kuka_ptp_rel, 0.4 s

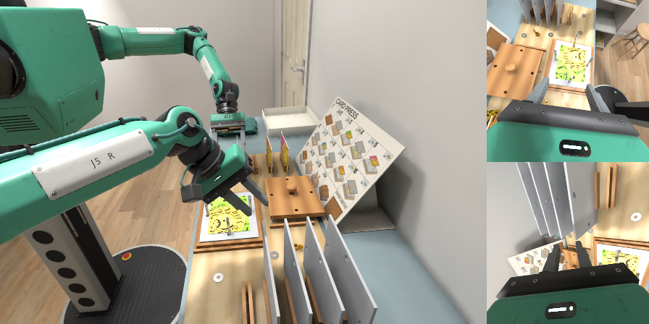R joints 60 68 -72 120 46 -65 -32, 592 -340 1027, 59 1 -81, -81 -1 -59, 32. L joints 85 33 -110 103 -74 29 -36, 539 -13 979, 0 -70 -72, -100 0 0, 75. Torso joints 740. Base. Camera 575 -731 1360, 0 86 -51, 100 -5 -7

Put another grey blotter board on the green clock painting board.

R: PTP_REL {A1 5.54, A2 -2.72, A3 0.65, A4 -17.77, A5 23.82, A6 -12.76, A7 -20.87}
